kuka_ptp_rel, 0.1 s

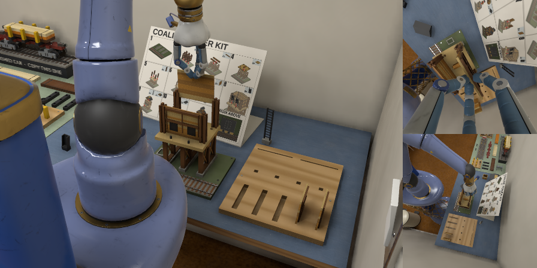R joints -26 19 -22 110 5 49 59, 490 45 259, 8 -4 -100, 54 -84 8, 5, tips 0 -8 146, 13 8 148, -7 3 145. Torso joints 573. Base. Camera -407 -372 733, 76 33 -56, 41 -91 1

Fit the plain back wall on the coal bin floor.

PTP_REL {A1 0.38, A2 0.45, A3 0.19, A4 0.44, A5 0.57, A6 -0.87, A7 -0.55}
GRIP(0.0)
